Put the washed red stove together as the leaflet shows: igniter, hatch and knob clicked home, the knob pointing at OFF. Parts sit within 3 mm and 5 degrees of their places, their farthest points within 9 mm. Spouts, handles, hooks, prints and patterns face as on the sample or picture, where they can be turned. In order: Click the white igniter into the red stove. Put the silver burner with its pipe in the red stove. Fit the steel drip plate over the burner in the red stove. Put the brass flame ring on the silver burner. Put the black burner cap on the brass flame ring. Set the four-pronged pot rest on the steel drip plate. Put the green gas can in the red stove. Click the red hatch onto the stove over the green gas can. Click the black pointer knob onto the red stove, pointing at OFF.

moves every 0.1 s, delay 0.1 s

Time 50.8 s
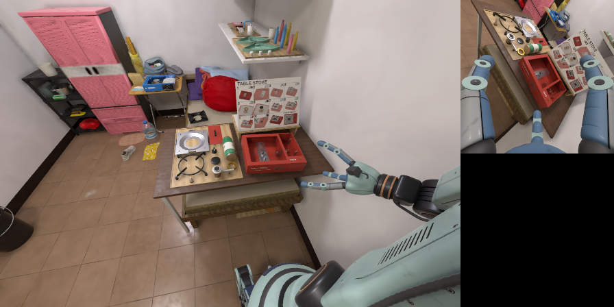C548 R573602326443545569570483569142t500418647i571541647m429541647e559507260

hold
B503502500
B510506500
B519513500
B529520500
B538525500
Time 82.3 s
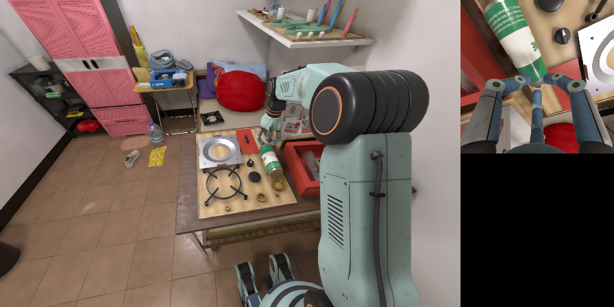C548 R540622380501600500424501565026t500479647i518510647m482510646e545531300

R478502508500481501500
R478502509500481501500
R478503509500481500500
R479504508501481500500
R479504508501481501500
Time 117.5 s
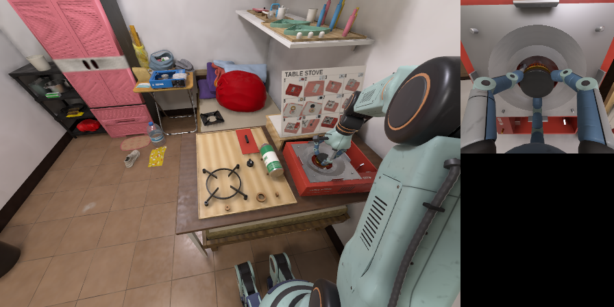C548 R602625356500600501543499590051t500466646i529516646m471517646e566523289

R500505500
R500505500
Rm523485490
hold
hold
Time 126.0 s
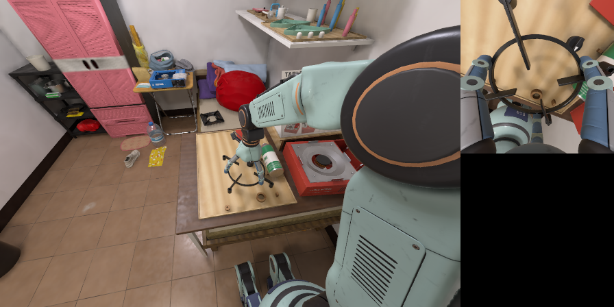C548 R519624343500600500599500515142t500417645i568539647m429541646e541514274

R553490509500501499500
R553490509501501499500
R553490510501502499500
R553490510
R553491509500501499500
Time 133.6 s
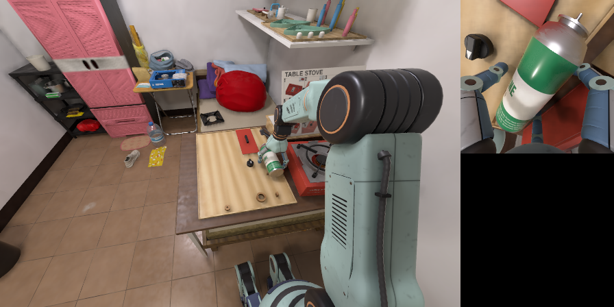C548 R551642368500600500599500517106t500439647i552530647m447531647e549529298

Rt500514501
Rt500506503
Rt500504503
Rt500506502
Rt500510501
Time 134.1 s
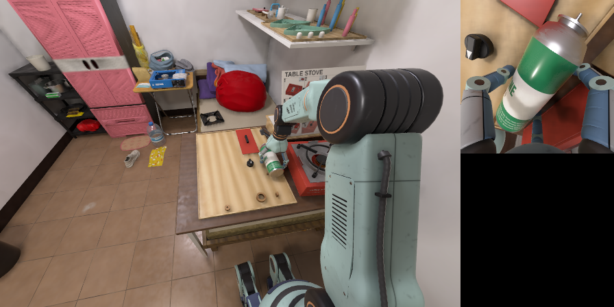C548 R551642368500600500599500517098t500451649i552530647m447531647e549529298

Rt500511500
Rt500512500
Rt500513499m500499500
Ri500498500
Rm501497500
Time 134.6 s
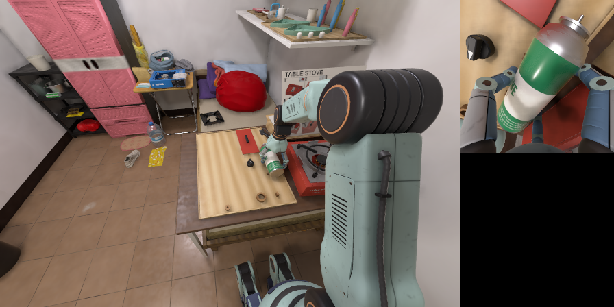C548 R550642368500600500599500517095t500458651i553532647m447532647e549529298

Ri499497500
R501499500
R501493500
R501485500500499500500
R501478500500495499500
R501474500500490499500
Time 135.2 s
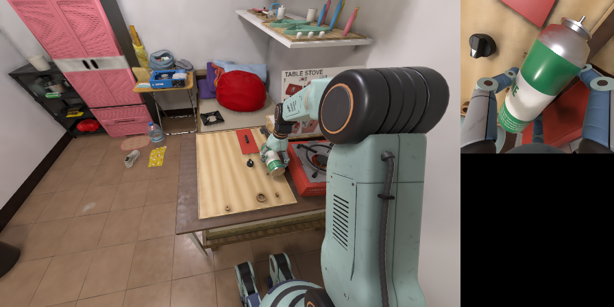C548 R551639368500600500599500517095t500459651i553533646m447533646e549528297

R502473501500486499500
R504475500499483499500
R505476500499481499500
R507476500500481499500
R509477500500481499500
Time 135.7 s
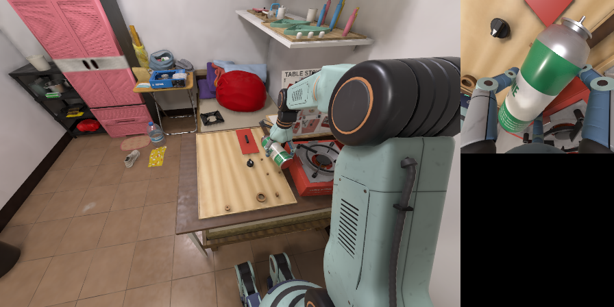C548 R552625368502600500590498543095t500459651i553534646m447533646e549524292

R510477500500481499500
R512478500499481498500
R514479500499481498500
R517482500499481499500
R518484500499482499500
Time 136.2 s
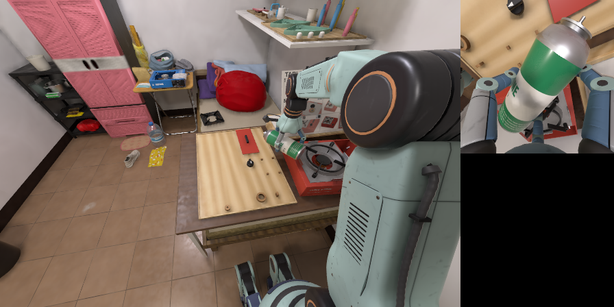C548 R559613368505600500567496575095t500459651i553534646m447533646e551521287

R520485500499482498500
R520487499499481498500
R521488500499481499500
R522490500499481499500
R523492499499481498500
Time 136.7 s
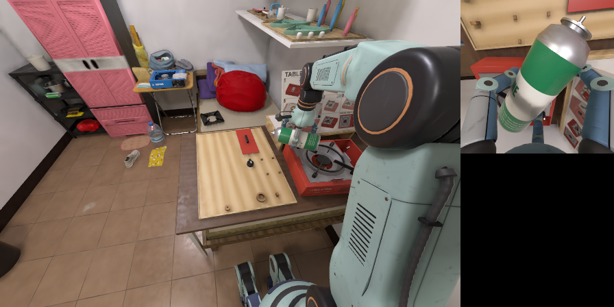C548 R570606368507600501536497593095t500459651i553534646m447533646e554520286

R523493499499481498500
R524494500498482498500
R525496500498482498500
R524497500498481499500
R524498499498481499500
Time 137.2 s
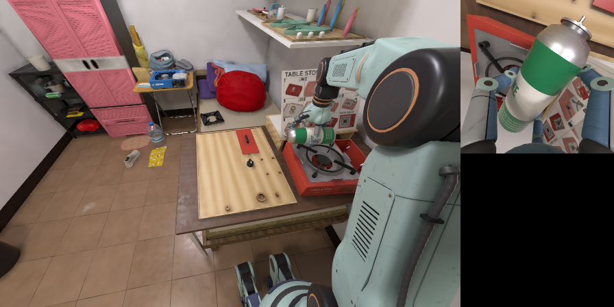C548 R582604368510600501506499600095t500459651i553534646m447534646e556520286

R524499499498481498500
R524499499499481498500
R524499500499481498500
R524500500498481498500
R524500499498482498500
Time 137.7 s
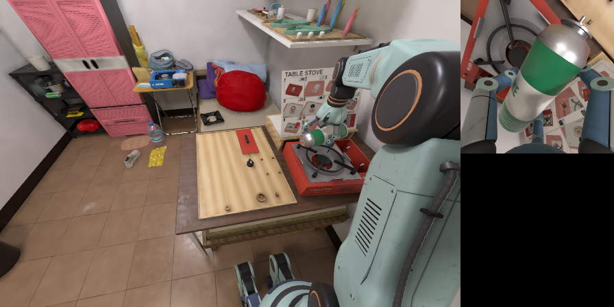C548 R595603368512599502470502595095t500459651i553534646m447534646e560522288

R524500499498482498500
R525500499497481498500
R524501500497481498500
R524501500498481498500
R524501499498481498500
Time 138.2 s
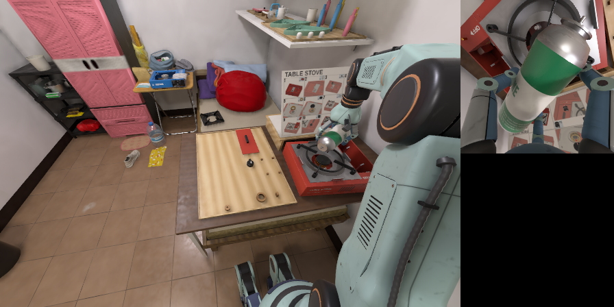C548 R608604368515599501439508579095t500459651i553534646m447534646e565524290

R524501499497482498500
R524502499497482498500
R524503500497482498500
R523503499497481498500
R523504499497481498500
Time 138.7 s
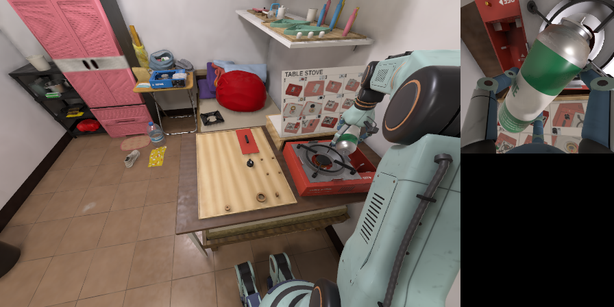C548 R621605367517598501416514553095t500459651i553534646m447534646e570527292

R523505500497482498500
R523506500497482498500
R523507499497481498500
R522509499497481498500
R520511500497482498500
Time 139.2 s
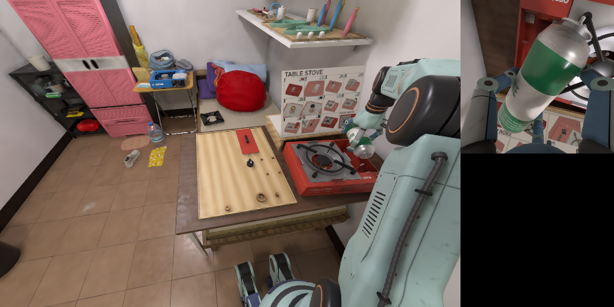C548 R634609367520598502404519519095t500460651i553534646m447534646e576531295

R517515500497485498500
R514517499497488499500
R509517499499493499500
R504516500
R501509500
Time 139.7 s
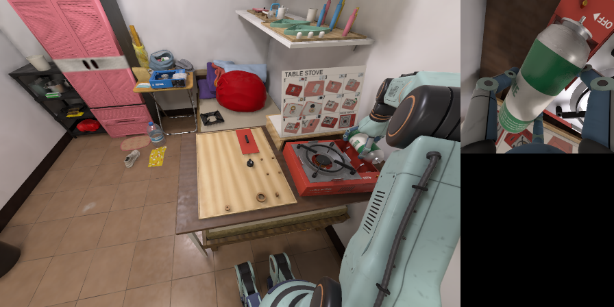C548 R643617367521598502403521493095t500460651i553534646m447534646e581535297

R500502500500500500500
hold
hold
R499505500
R499510501
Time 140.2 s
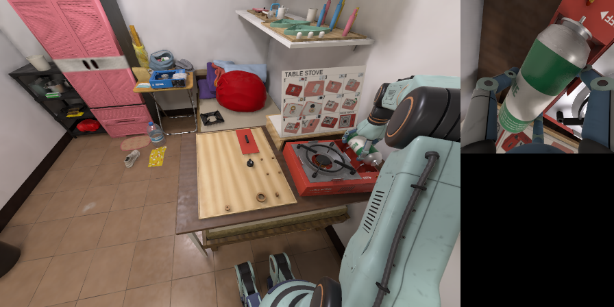C548 R643620367522598502403522493095t500460651i553534646m447534646e582536298

R500511501
R500509500
R499507500
R499506500
R500503500
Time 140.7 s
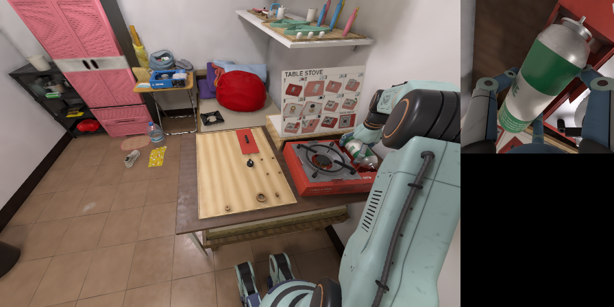C548 R643625367522598502403522493095t500460651i553534646m447534646e582537299

hold
hold
hold
Rt500487499
Rt500485500
Rt500485499
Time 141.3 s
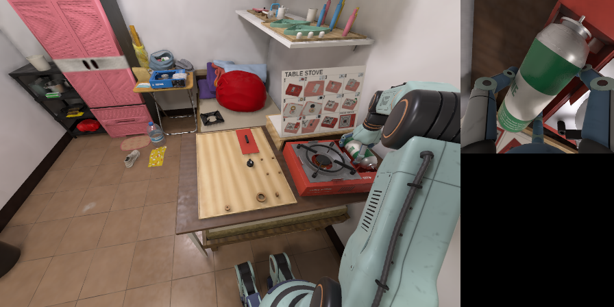C548 R643626367522598502403522493098t500454651i553533646m447532646e583538299

Rt500485498
Rt500485498
Rt500486497
Rt500490498
hold
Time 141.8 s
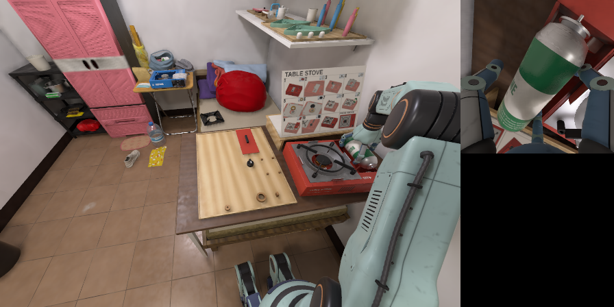C548 R643626367522598502403522493113t500430648i553532646m447532646e582537299

hold
hold
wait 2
R500503500499500502500
R499506499499500503500
R499508499500500503500
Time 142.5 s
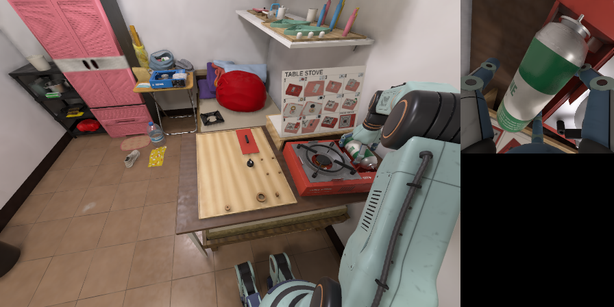C548 R643627368520598502402520493115t500426647i553532646m447531646e583538300

R499507500500500503500
R498506500499500503500
R498505500499500504500
R498503500500500505500
R498502500500500507500
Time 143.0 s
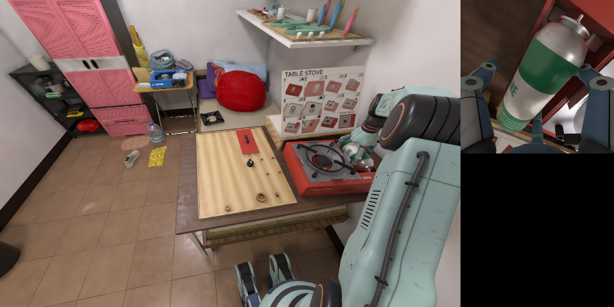C548 R641630367513599501401513493115t500426647i552532647m448531647e585541301

R498501499500500507500
R498500499500500507500
R498497500499500506500
R499493500499500504500
R499489500500500502500
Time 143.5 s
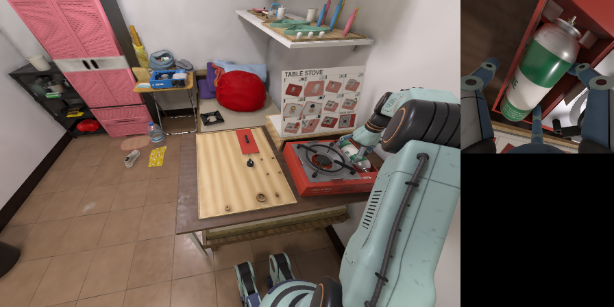C548 R640630367502600500400502493114t500426647i552530647m448530647e588543302

R500486500
R501486500500500501500t500502500
R502487500t500505500
R501492500t500506500
R500497500t500505500
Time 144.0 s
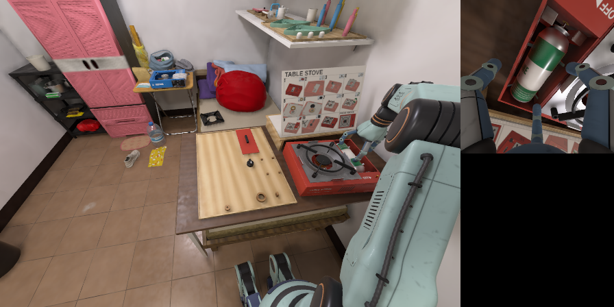C548 R640623367501600500400501493111t500430647i552530647m448530647e588542301

Rt500503499
R502500498501500500500t500502499
R507499492503500500500
R513499486506500500500
R517498480509500501500
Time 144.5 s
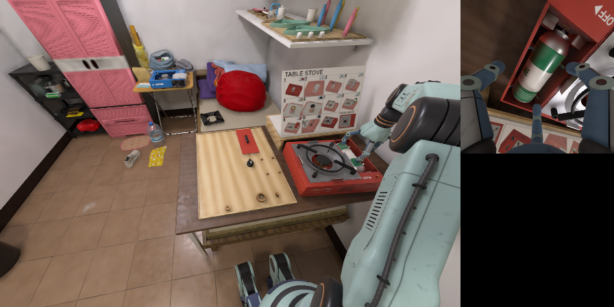C548 R642623365500600503400501493108t500434646i552530647m448530647e589541299

R518501479509500501500
R513507485506500500500
R507513493503500500500
R502513499
R501510501
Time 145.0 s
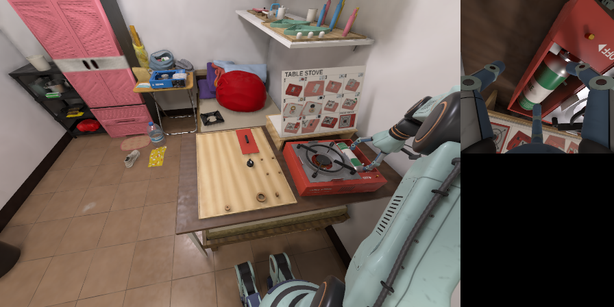C548 R649627358499599514400500493108t500434646i552530647m448529647e591536293

R499505503
R499502505
R500500505
R500500504
hold
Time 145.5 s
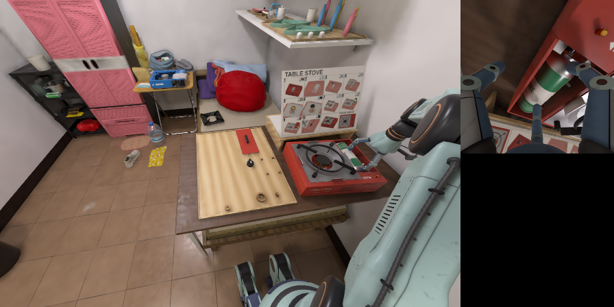C548 R649628360499599514400500493109t500434646i553530646m448529647e591537294

R500500501
R500497499
R500492498
R500488498
R500487499
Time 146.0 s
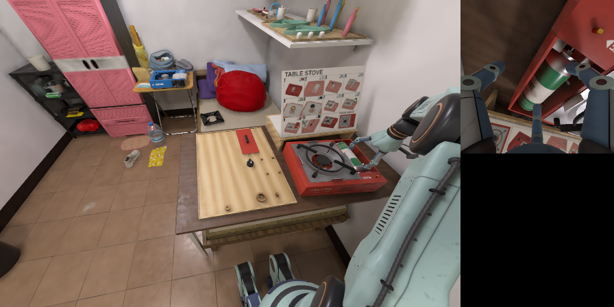C548 R648626360499599514400500493108t500434646i552530647m448530647e591537294

R500487500
R500489500
hold
hold
hold
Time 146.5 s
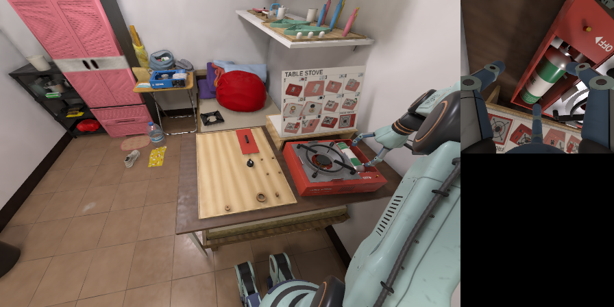C548 R648621360500599514400501493108t500434646i552530647m448530647e590535292

R499492501t500511500i492496500m508496500
R495482501t500515500i489494500m511494500
R482475500502500498500i489494500m511494500
R468474501505499495500t500507500i489494500m511494500
R455476502510499493500t500504500i489494500m511494500
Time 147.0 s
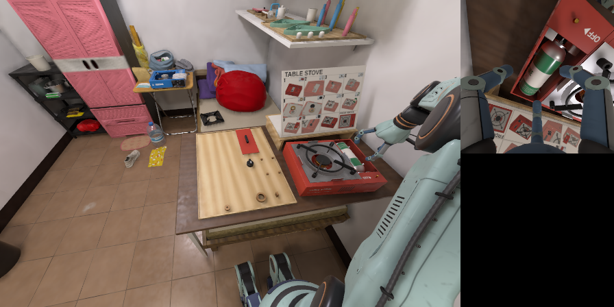C548 R643613360502599516400503493082t500448646i541524647m459524647e586531290

R448482502514499492500t500505500i490494500m511494500
R446487503516499492500t500511500i489494500m511494500
R447492505516499493500t500512500i490494500m510494500
R447495508516499495500t500512500i495497500m505497500
R447497509515499497500t500512500i496498500m504498500
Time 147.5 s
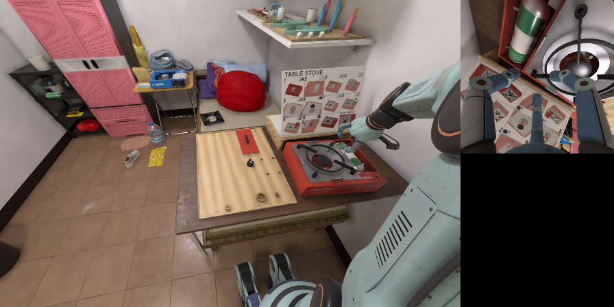C548 R613605363515588545402520494047t500463646i525514647m475514647e560513271

R448499510513498499500t500504499i494496498m506496498
R448501512512498501500t500518493i473485486m526485486
R448501515509498503500t500505499i493496498m507496498
R450502516506497504500t500520492i480488487m520488487
R451502518502497505500t500495504i514508507m486508507
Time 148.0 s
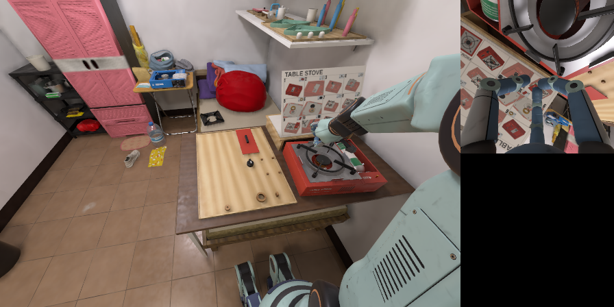C548 R588605370513578561402520495014t500478643i510506641m490505641e552510265

R450502520499497505500m485509507
R451503522495497505500
R451504523492497506500
R452505525489498506500
R453506527487498505500
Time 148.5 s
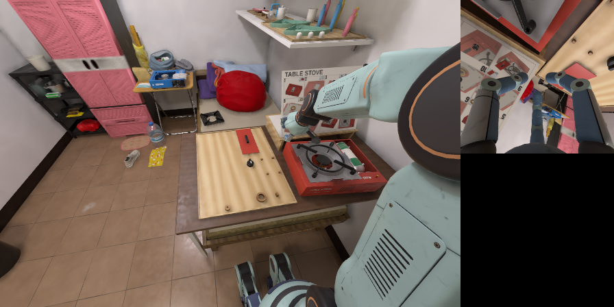C548 R558607382502585553401509489036t500474647i522513647m477513647e550514274

R454508528485498503500
R455510529483498503500
R456514531482498502500
R458518531482499501500
R462523530483499499500
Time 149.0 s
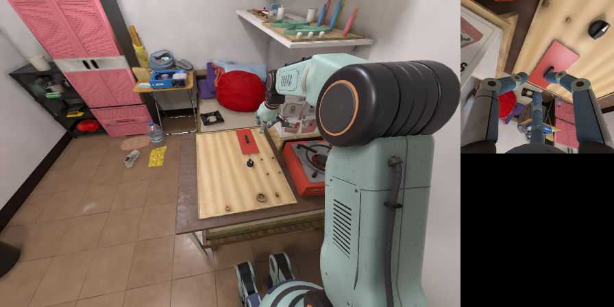C548 R537613396498596527401502485037t500474647i522513647m477513647e546526294

R466527528484498499500
R472533523486498499500
R480538517489499499500
R489533510494500500500
R496523504498500500500
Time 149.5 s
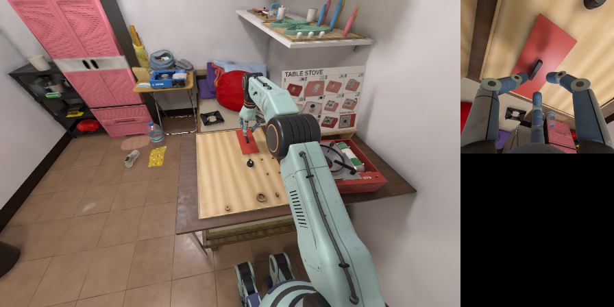C548 R521631407500600500401500484037t500474647i522513647m477513647e537567322

R500511501
hold
hold
hold
R500504501t500502500i499499500m502499500
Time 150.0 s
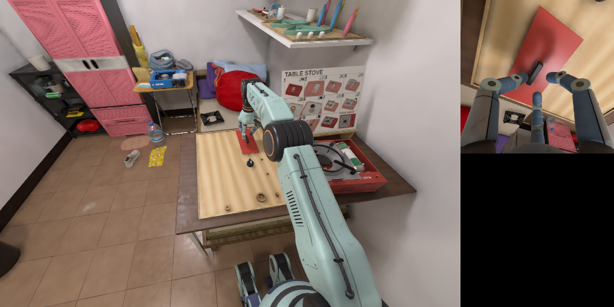C548 R521634408500600500401500483037t500474647i522513647m477513647e536568323

R500510501500499500500t500506498i493496497m507496497
R500514501t500501500i498499500m501499500
R500514500i501501500
R500512500t500498501
R500510500
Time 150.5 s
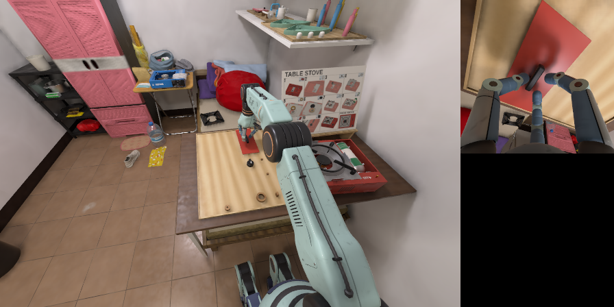C548 R521640408500600500402500482032t500476647i520512646m479512646e536570324

R500506500
R500502500
hold
hold
R501500500t500505500i496498500m505498500
hold
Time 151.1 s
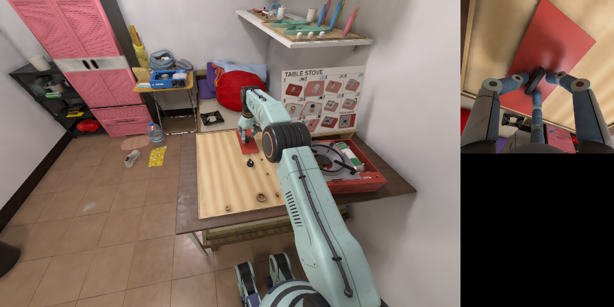C548 R521642408500600500402500482033t500475647i521512646m479512647e536571324

R501500501t500506500i496498500m505497500
R501500501t500505500i496498500m505497500
Rt500505500i496498500m505497500
Rt500506500i496498500m505497500
Rt500500499i496497500m500499499
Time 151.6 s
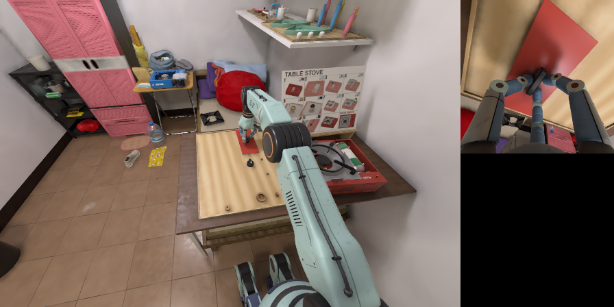C548 R522642409500600500402500482018t500483647i515510647m486509647e536571324

Ri496497500
Ri495496500
Rt500501500i495496500
Rt500501500i495496499
Rt500501500i494496499
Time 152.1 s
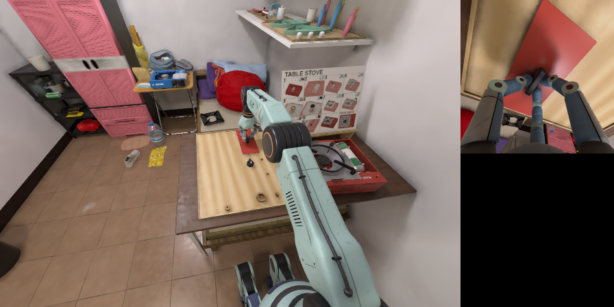C548 R522642409500600500402500483016t500482647i511507648m486508646e536571324

Ri494495499
Rt500502499i497497498
Rt500514493i485490488m514492492
Rt500525486i473483476m527485481
Rt500532479i468478466m532482472
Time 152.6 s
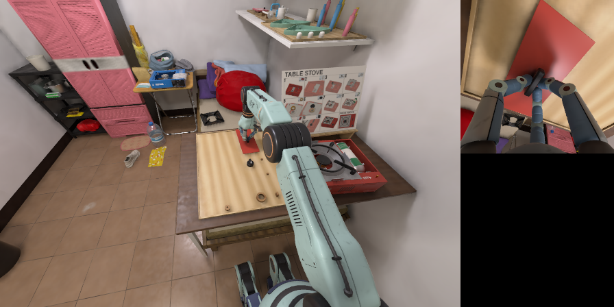C548 R522642409500600500402500482006t500483646i503506645m492506643e536571324

Ri471478470m528483474
Rt500530481
R501498500i471479469
R501491500t500529481
R500481499
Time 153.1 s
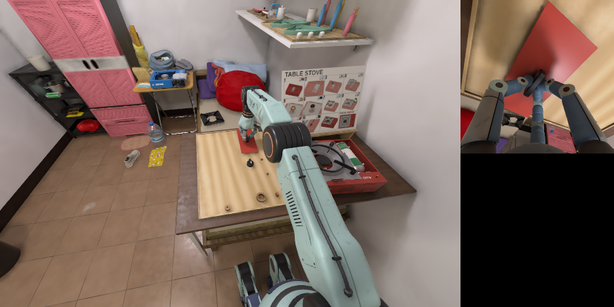C548 R522641409500600500402500482005t500484646i502506644m492506643e536571324

R502468496
R504457493500501500500
R508452487
R513452481500501500500
R518456475
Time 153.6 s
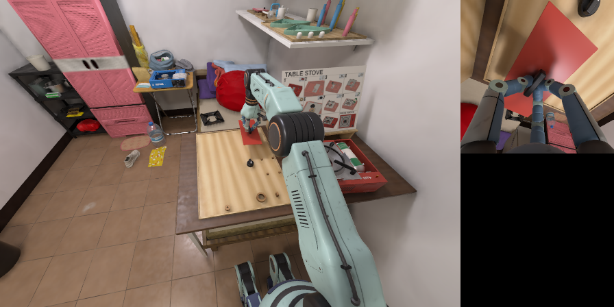C548 R524622404500600500401500484005t500484646i502506644m492506643e538560320

R522460471500501500500
R525465467
R529470465499501500500
R533475465499501500500
R536480465499501500500
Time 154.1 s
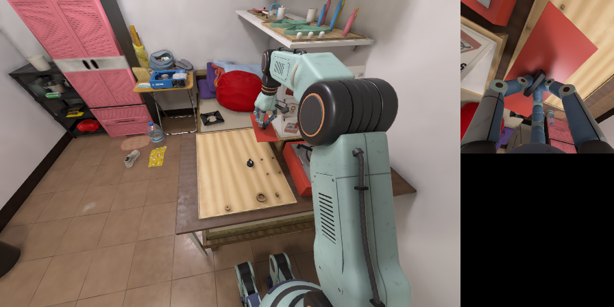C548 R538603387500600500401500485005t500484646i502506644m492506643e544535303

R538484466
R541486467499501499500
R544488470
R546490473499501500500
R548490476500501500500
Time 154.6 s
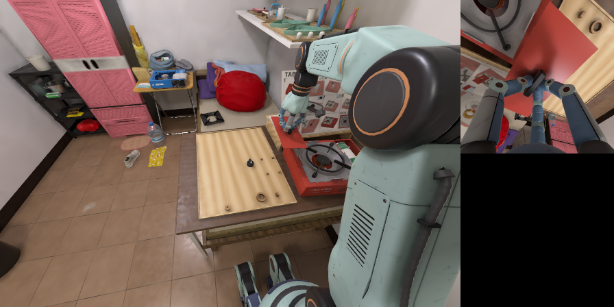C548 R560595369500600500401500487005t500484646i502506644m492506643e551520286

R549490480
R550490483499501499500
R551491487
R553491491500501500500
R554492494
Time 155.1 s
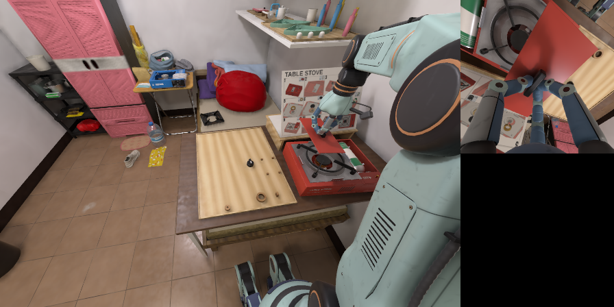C548 R587590360500600500401500489005t500484646i502506644m492506643e557516279

R554494497500501499500
R554498501
R553503504500501499500
R553509506
R550516508500501499500
